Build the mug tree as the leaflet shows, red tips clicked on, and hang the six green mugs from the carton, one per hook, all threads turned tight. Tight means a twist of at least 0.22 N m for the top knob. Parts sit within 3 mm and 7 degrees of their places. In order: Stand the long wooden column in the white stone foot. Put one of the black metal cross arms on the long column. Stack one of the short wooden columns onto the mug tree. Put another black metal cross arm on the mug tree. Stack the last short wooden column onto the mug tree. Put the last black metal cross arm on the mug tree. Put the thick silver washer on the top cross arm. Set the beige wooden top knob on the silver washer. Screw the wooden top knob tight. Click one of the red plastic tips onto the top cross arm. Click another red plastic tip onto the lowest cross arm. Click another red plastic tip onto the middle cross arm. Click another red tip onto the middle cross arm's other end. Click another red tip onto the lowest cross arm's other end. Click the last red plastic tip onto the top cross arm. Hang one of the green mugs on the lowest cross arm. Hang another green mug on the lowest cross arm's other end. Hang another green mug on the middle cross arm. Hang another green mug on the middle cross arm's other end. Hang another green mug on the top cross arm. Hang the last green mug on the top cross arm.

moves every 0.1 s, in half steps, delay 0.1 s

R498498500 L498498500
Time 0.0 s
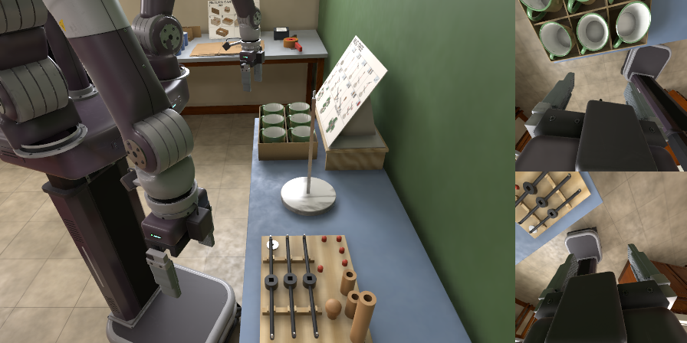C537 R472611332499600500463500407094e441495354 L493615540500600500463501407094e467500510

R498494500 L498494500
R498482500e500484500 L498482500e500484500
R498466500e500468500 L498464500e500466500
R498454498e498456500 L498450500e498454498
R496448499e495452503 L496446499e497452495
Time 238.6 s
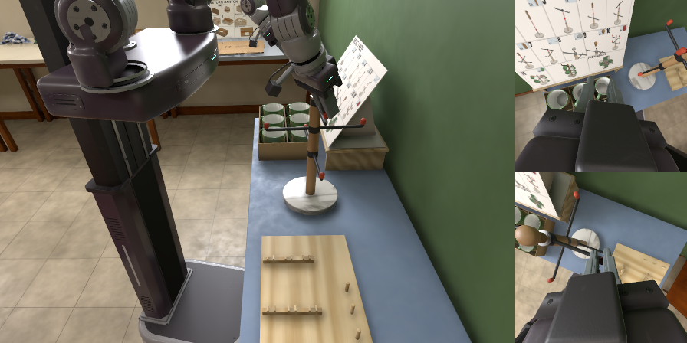C537 R540586417539588525552501415012e487472398 L533588530563571468455500411026e488481535

R498504500
R498504500
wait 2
R498504498
R498508498
R498510500
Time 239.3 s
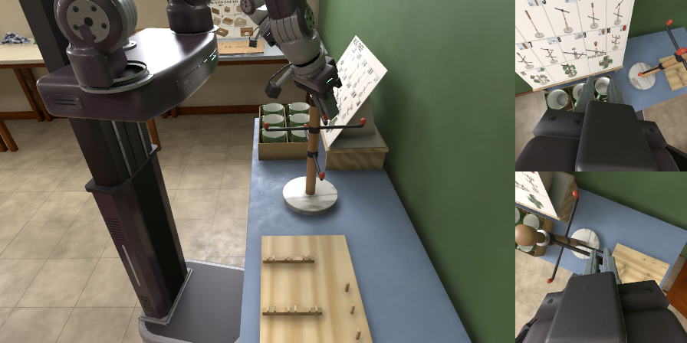C537 R540587417540588525552501415012e487473398 L533588530563571468455500411026e488481535

R498512500
hold
R498510500
R498512500
hold
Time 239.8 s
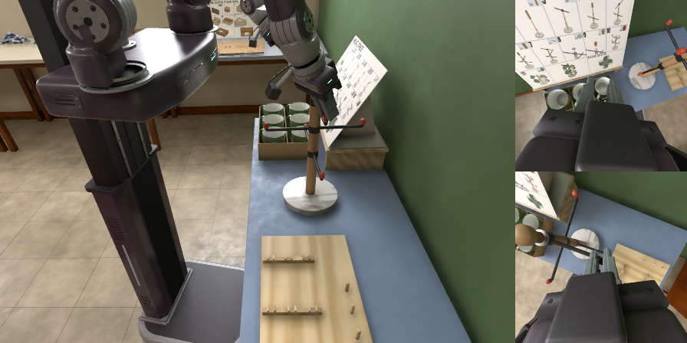C537 R540588417540588525552500415012e487474398 L533588530563571468455500411026e488481535

R498508500
R498508500
R498512500
hold
hold
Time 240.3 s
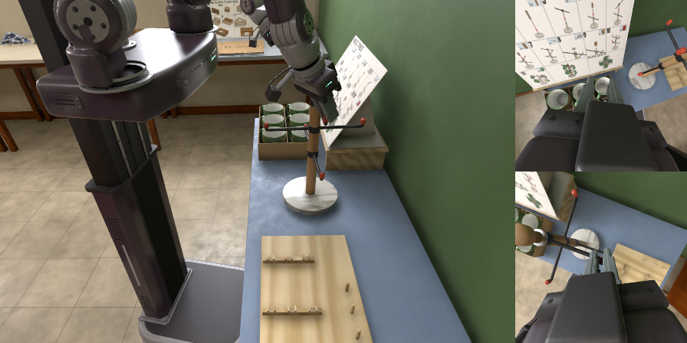C537 R540589417540588525552500415012e488475398 L533588530563571468455500411026e488481535

hold
R498506500
R498502500500500502514
hold
R498498498
hold
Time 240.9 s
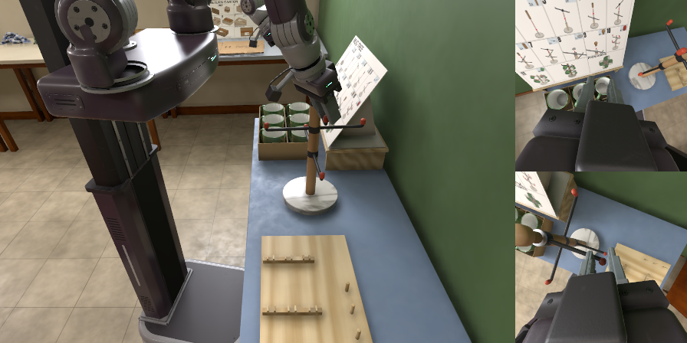C537 R540589417540588525552500415026e488475398 L533589531563571468455500411026e488481535

R495494497 L495500497500498500540
R488478491 L493508494492490507540
R478462479502500498500 L489518494484480517540
R468464457507504497500 L484530490476468528528
R457476432509506498500 L481540486472458535500
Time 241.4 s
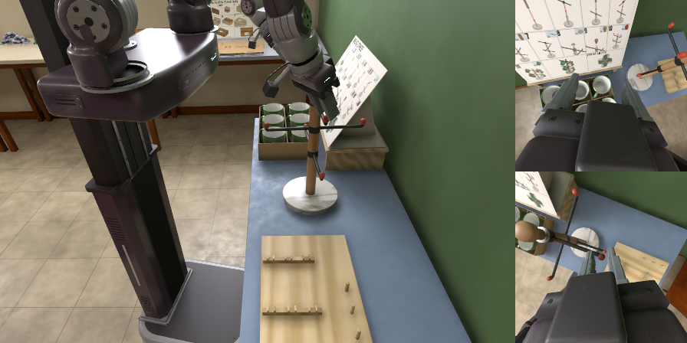C537 R538585415540588525552501415026e485471396 L532591530561573469462492408081e488481536

R450490406511510498500 L479544483469450539500
R444500388508512500500 L477546483467448540500
R439508381506514499500 L475548483467446542500
R439510383505516497500 L475546483471446541500
R439510381503518495500 L475546483471444541500
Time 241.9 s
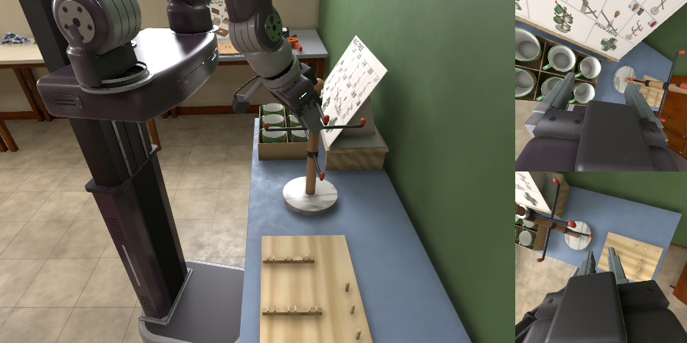C537 R525582391544585529544507411026e478467380 L527603526548583470513460409094e494487537

R437512381503518495500 L474546480471444541500
R438512379501520494500 L474548480473444539500
R439512381500520492500 L476546479476444538500
R435512380498520491500 L474546478475440540500
R433512380496520489500 L474546478477440540500
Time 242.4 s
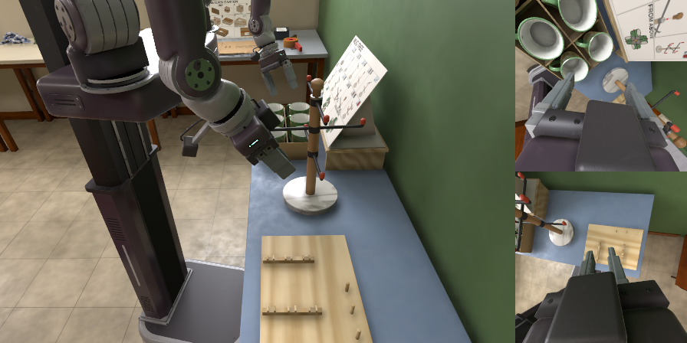C537 R510585360554581524530508405026e468471358 L521616522532589468568455443094e501495540

R435512380496522489500 L474546478480440539500
R435512382494522489500 L474546478480440539500
R438510389494520489500 L476546479482440539500
R443508402494518489500 L479544481484442538500
R456506425496514491500 L483542484487446532500
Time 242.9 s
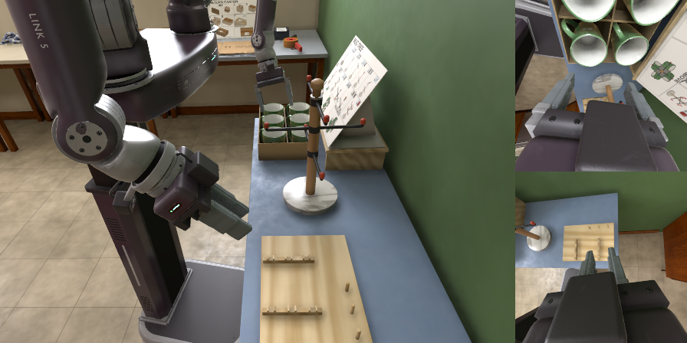C537 R494588330566574511513504401026e451477340 L515629516518591464598480498094e508507541

R469504451495510495500 L486540489490456527500
R485502476496506497500 L493538494495474515500
L496536497499490506500
L500524502
L500508502500500500500
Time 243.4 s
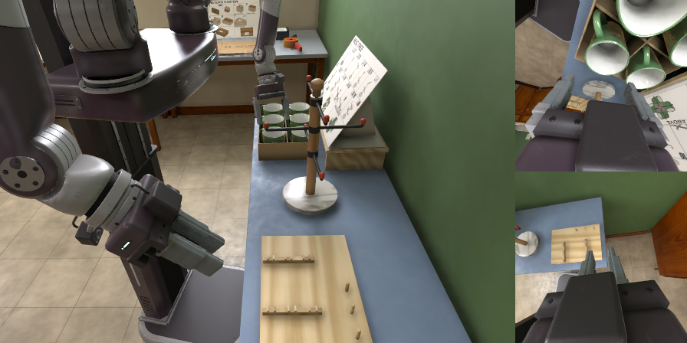C537 R488589319570571504505501400026e444481335 L512640513512591461595501531094e511519542

R498498498
hold
hold
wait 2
R500500502 L500498502
L502500502
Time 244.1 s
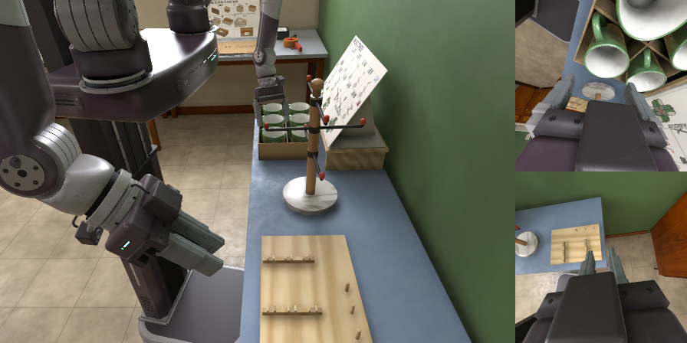C537 R488589319570571504505501400026e444481335 L512641513512591461595501531094e511520542

hold
hold
hold
L499514506500500498500
L500532510
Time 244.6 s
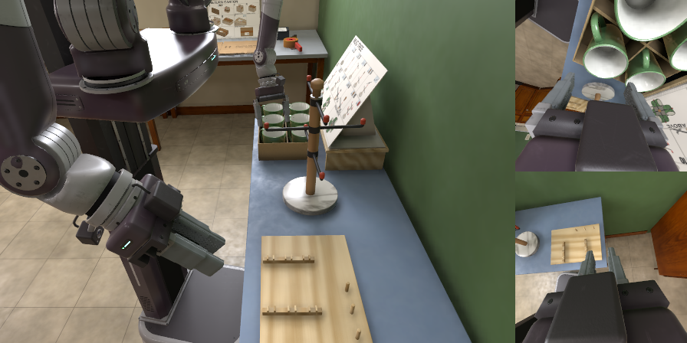C537 R488589319570571504505501400026e444481335 L512641513512591461595501531094e511520542

L500546510
R500498502 L500548508
L499540504
L500528502
L498514500
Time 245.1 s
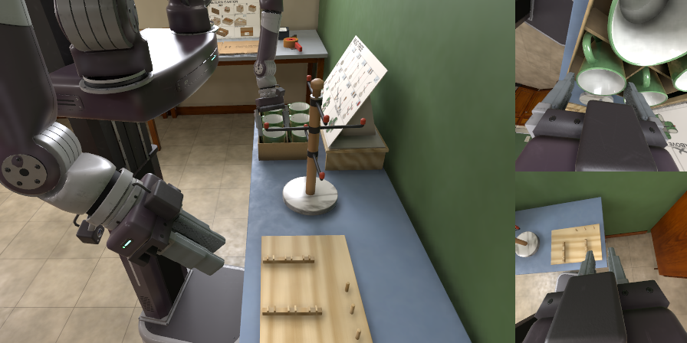C537 R488589319570571504505501400026e444481335 L512653515512591461595500531094e510531544

L500502500502500498466
hold
hold
hold
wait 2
L498476502
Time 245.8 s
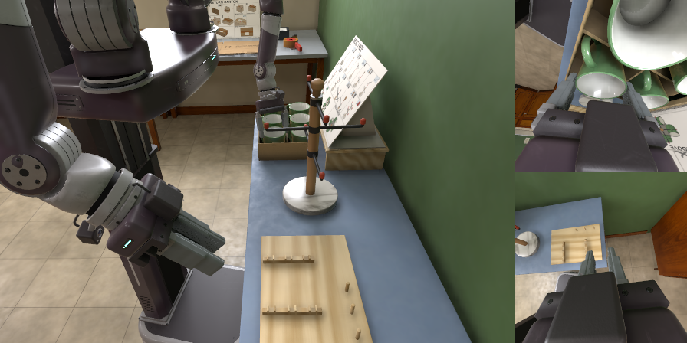C537 R488589319570571504505501400026e444481335 L512654515513591462595500531086e510533543

L500450502
L500426500
L498416498
L500414498500496500500
L509420496502492500500
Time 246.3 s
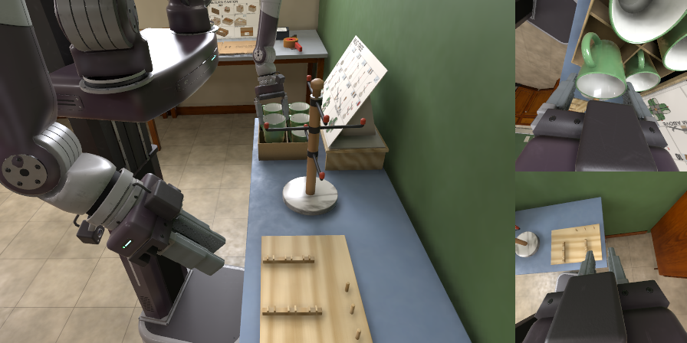C537 R488589319570571504505501400026e444481335 L513638515513592463595499531086e510519543

L532434486512480502500
L556448479523466505500
L577466475537460510500
L589478474542460513500
L575488475530468514500
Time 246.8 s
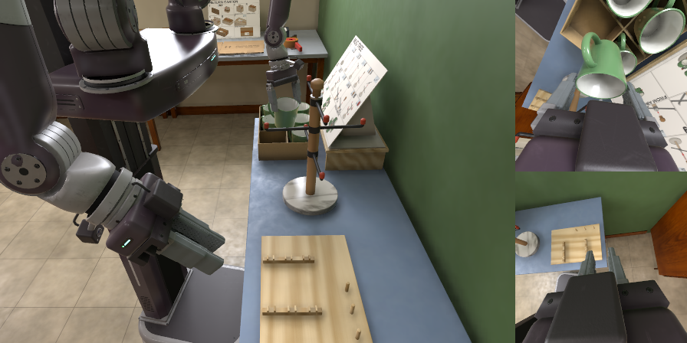C537 R488589319570571504505500400026e444481335 L526624511515598486584495554086e518500525

L549494480514480511500
L533498489504486509500
L528498492503488507500
L531498490502490509500
L533498491504490509500
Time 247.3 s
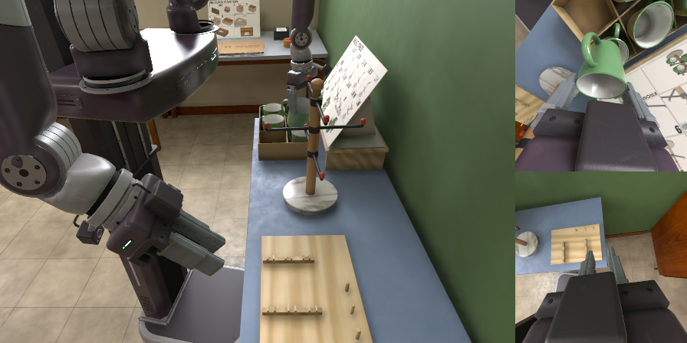C537 R488589319570571504505500400026e444481335 L538623506506600499574496567086e526497505

L533502487503486513500
L548510465494480519500
L556520438483478523500
L541532421481482523500
L520534423484486517500
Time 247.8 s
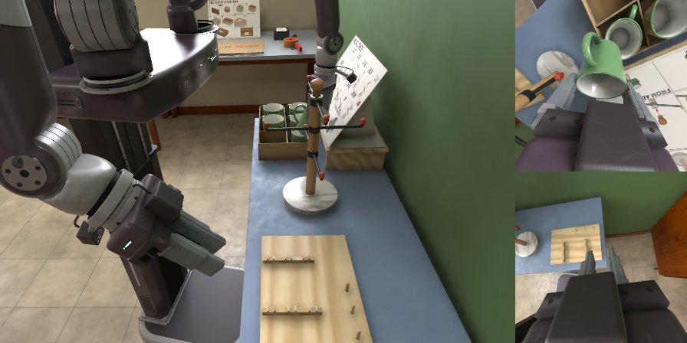C537 R488589319570571504505501400026e444481335 L550627496489599493562512578086e533503497

L507522438490492510500
L500506459
L498498481
hold
hold
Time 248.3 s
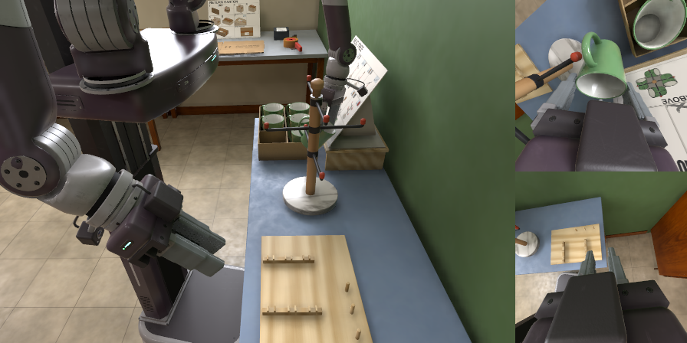C537 R488589319570571504505501400026e444481335 L552631483483598487557521580086e536511490

hold
hold
hold
L495498503
hold
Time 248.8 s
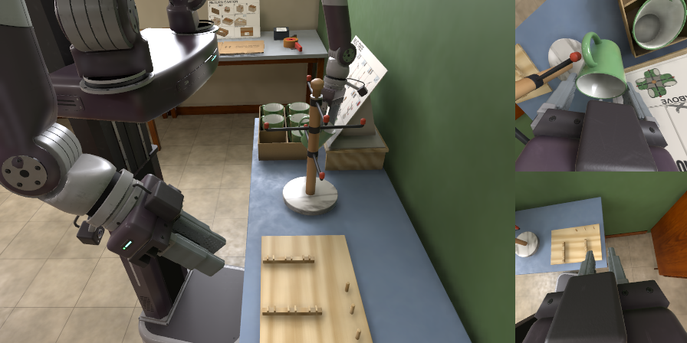C537 R488589319570571504505501400026e444481335 L552631483483598487557521580086e536511490

hold
L500496498
L502494482498500502500
L503492464497500504500
L502492451
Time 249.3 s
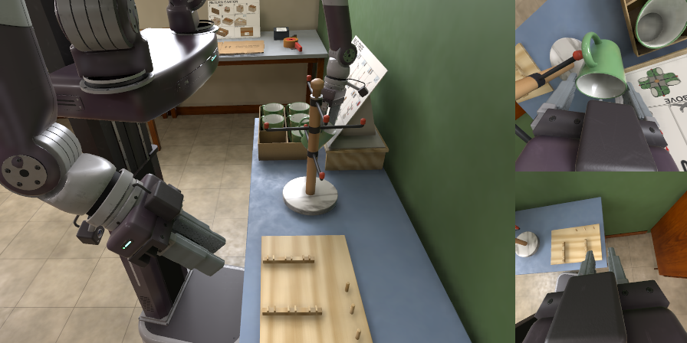C537 R488589319570571504505501400026e444481335 L552631481482597486557522579086e536511489

L500498449500498502500
L498512459500488508500
L497524475503480517500
L496532489502474519500
L493534496502474521500
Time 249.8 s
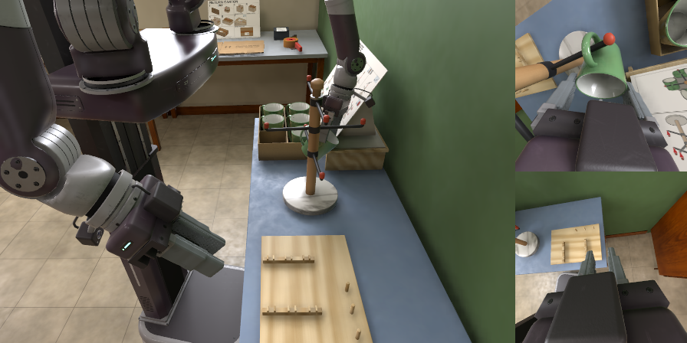C537 R488589319570571504505501400026e444481335 L552634470475596485546526585086e537515481

L492528498500476518500
L494520501501482513500
L496510501501490506500
L496502501
hold
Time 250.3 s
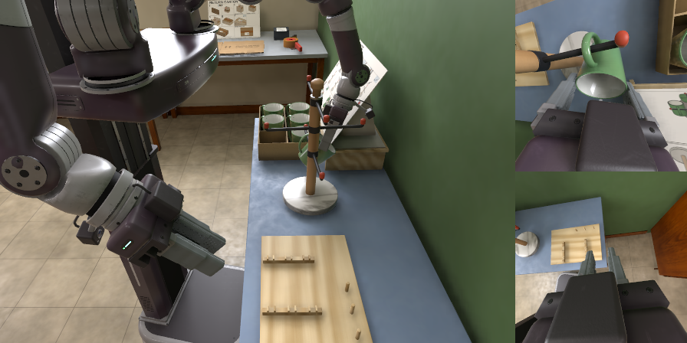C537 R488589319570571504505501400026e444481335 L551640470466592480529530591086e537527482

hold
L498498502500500500510
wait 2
L500498502
L500496502
L507478506
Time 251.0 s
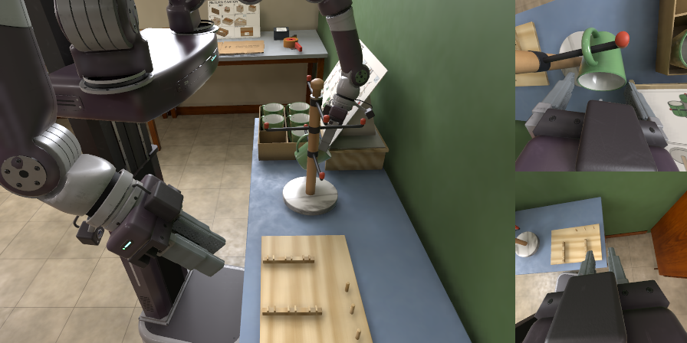C537 R488589319570571504505501400026e444481335 L551640470466592481529530591094e537527482

L512460511
L511452515498506500500
L505454517494514499500
L493462525488528498500
L480470535483542494500
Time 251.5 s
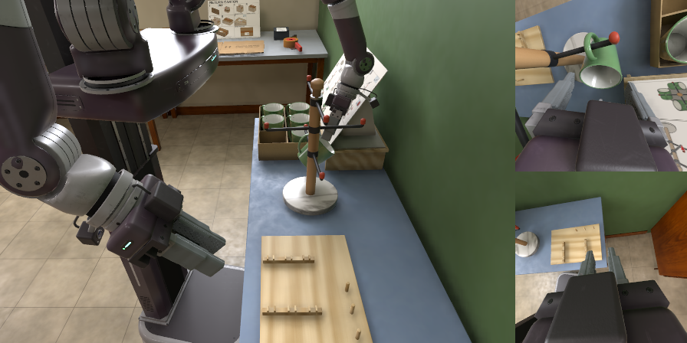C537 R488589319570571504505501400026e444481335 L553632472466592481532530590094e537519484

L469474553477552491500
L462476572472552488500
L455484587471542484500
L446492599472530480500
L441502604476520477500
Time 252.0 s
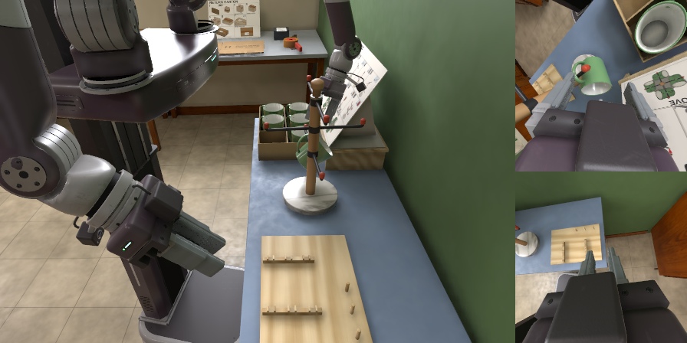C537 R488589319570571504505501400026e444481335 L547625485466591477566541563094e535511497

L440512602483514476500
L441518598487512473500
L438520599490510471500
L438520599492510472500
L437520597494510470500
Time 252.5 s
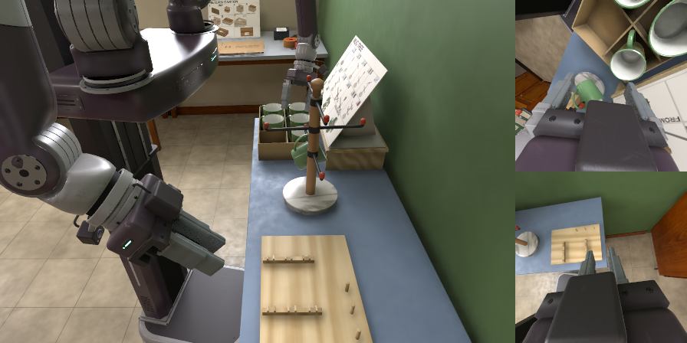C537 R488589319570571504505501400026e444481335 L530628514485592464585531542094e523509526

L437522595496510469500
L440526590499510467500
L451532576502510470500
L464536554503508476500
L482536529501504486500
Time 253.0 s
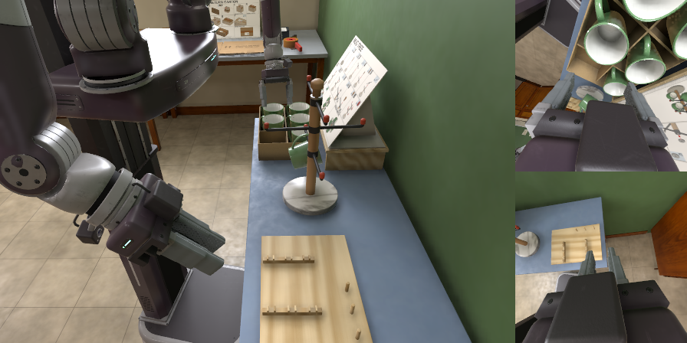C537 R488589319570571504505501400026e444481335 L515635538507592461594506533094e502515549

L494532511
L500520502
hold
hold
hold
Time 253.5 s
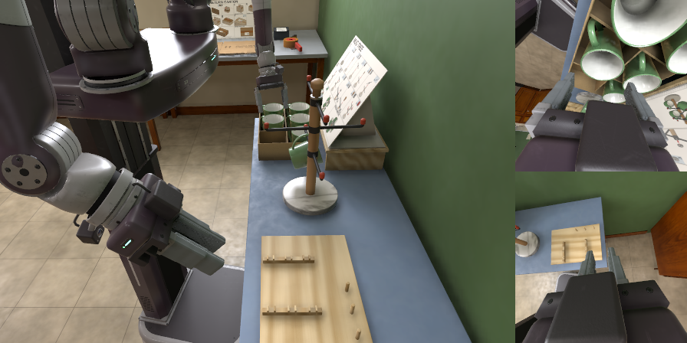C537 R488589319570571504505501400026e444481335 L513641542512591461595500531094e497522553

hold
hold
hold
L500498498
hold
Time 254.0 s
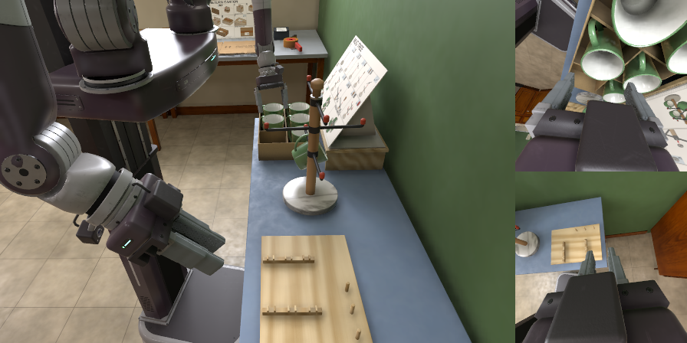C537 R488589319570571504505501400026e444481335 L513641542512591461595500531094e498521553

hold
hold
hold
hold
hold
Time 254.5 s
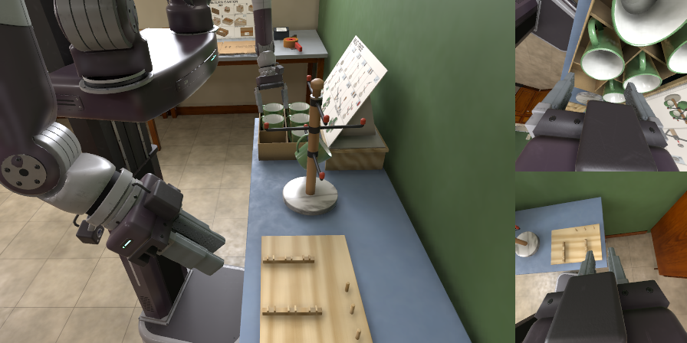C537 R488589319570571504505501400026e444481335 L513641542512591461595500531094e498521552

hold
hold
hold
hold
hold
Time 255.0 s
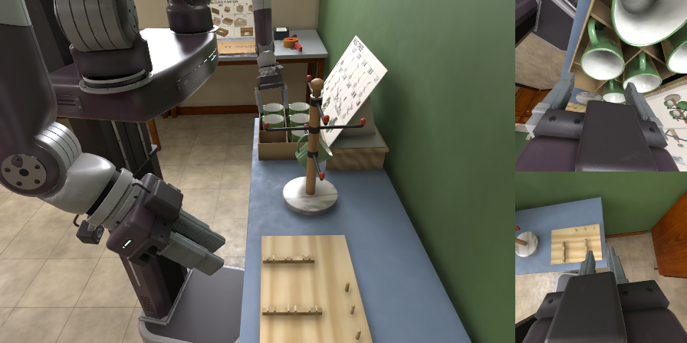C537 R488589319570571504505501400026e444481335 L513641542512591461595500531094e498521552

hold
hold
hold
hold
hold
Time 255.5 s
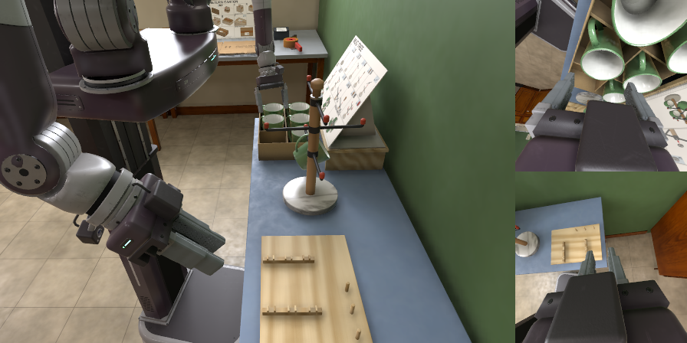C537 R488589319570571504505501400026e444481335 L513641542512591461595500531094e498521552

hold
hold
hold
L498516498
L498534498502502498500
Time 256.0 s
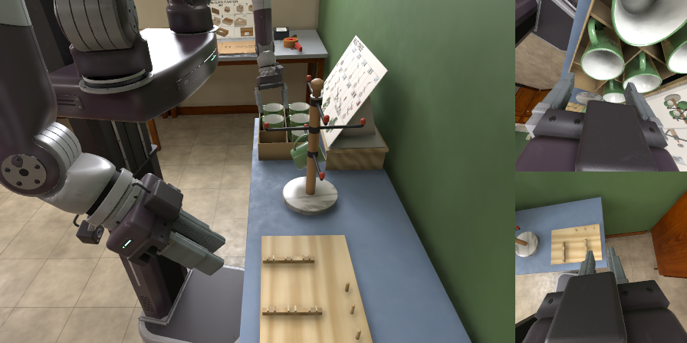C537 R488589319570571504505501400026e444481335 L513641542512591461595500531094e498521552

L498544498
L498544500
L498538500
L500528500
L500512500
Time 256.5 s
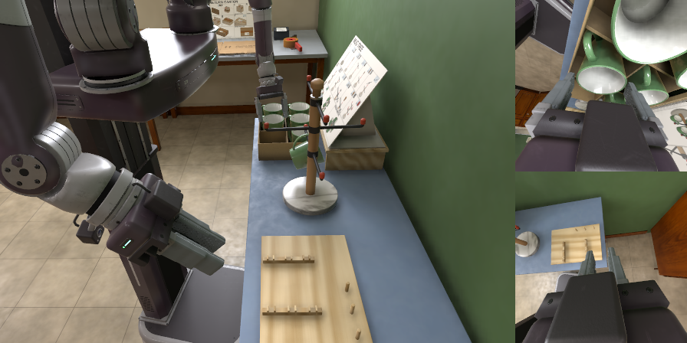C537 R488589319570571504505501400026e444481335 L513652542512591461595500530094e498532552

L498502500500500500466
hold
hold
hold
hold
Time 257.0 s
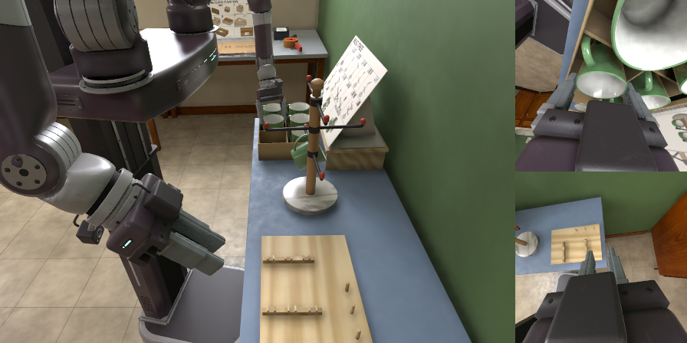C537 R488589319570571504505501400026e444481335 L513654542512591461595500530085e498534552

hold
hold
hold
hold
L500474500
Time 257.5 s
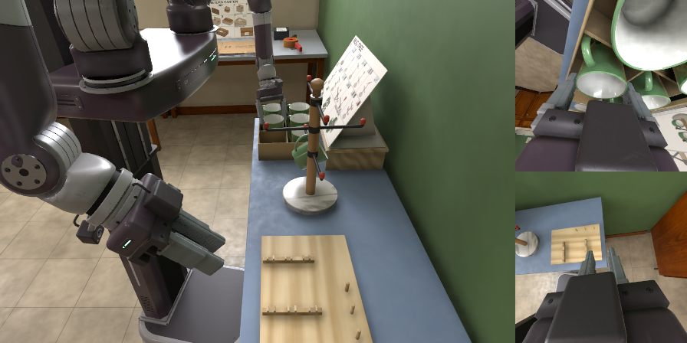C537 R488589319570571504505501400026e444481335 L513654542512591461595500530086e498534552

L500446500
L500424500
L500412498500502500500
L501410494500506500500
L507412487500512500500
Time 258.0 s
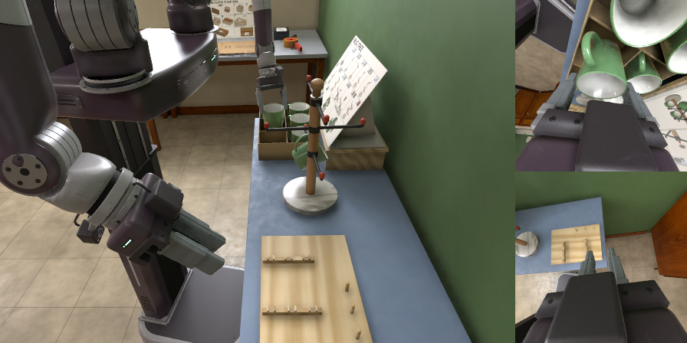C537 R488589319570571504505500400026e444481335 L513640542513592462595499530086e498519552

L525416468504528501500
L544422448506542499500
L558428428506550499500
L566432420507552497500
L569436414507552495500
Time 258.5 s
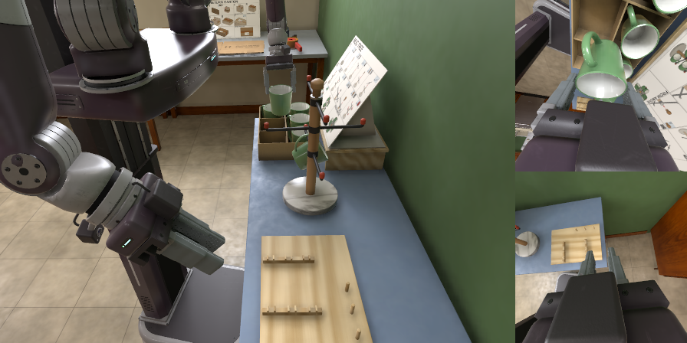C537 R488589319570571504505500400026e444481335 L521619532503594465600498503086e507499539

L569440412508548493500
L570442410508546493500
L568442410508544491500
L564444407506544489500
L561446404504544489500
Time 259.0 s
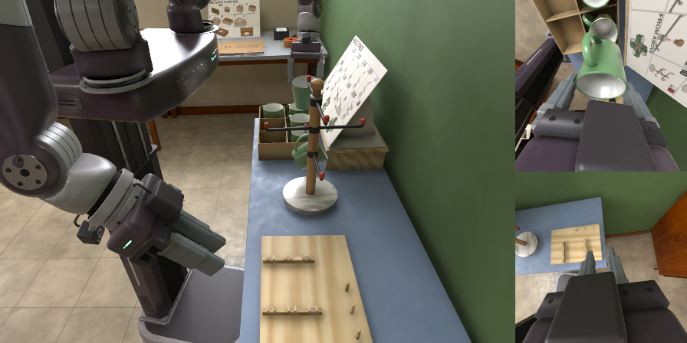C537 R488589319570571504505501400026e444481335 L540604509494596474592495460086e518485513

L555446401504542491500
L548446398506542491500
L541448392504542491500
L534452387504542491500
L524458385504542493500
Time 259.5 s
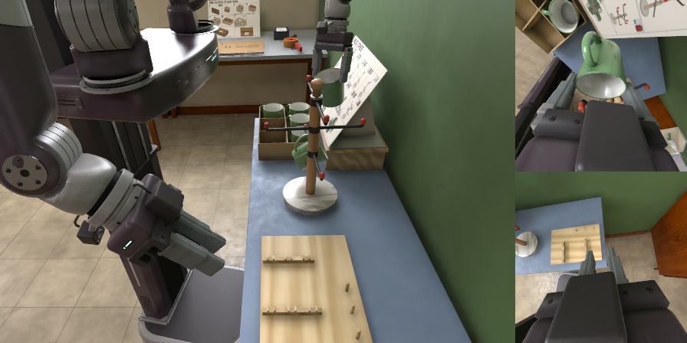C537 R488589319570571504505501400026e444481335 L554590482493598482568492427086e519476490

L516464383505542497500
L509474379505542497500
L503486378507544497500
L497502377508544500500
L493518378508542500500
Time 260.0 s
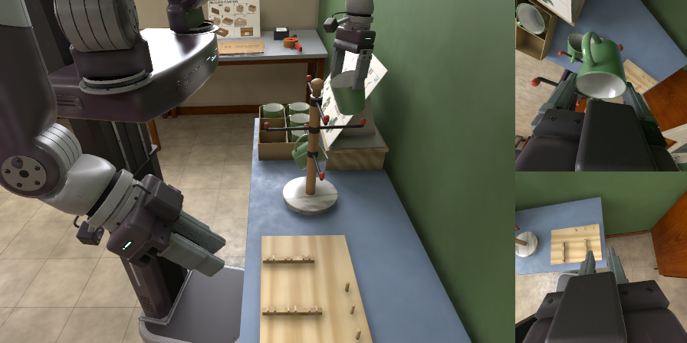C537 R488589319570571504505501400026e444481335 L558583450491599492535495407086e517476468

L490534383509542498500
L487546389509540498500
L481558396509538498500
L472566398509540496500
L463568404509538496500
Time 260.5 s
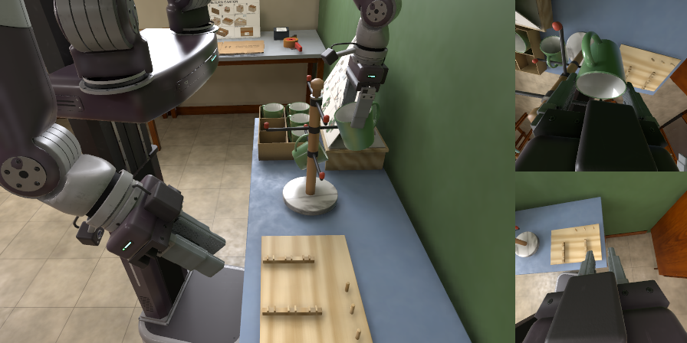C537 R488589319570571504505501400026e444481335 L555593419490599505499505400086e517490445

L453570412509536496500
L440576426507534497500
L426578444504530499500
L416576472504522503500
L412572500501512504500
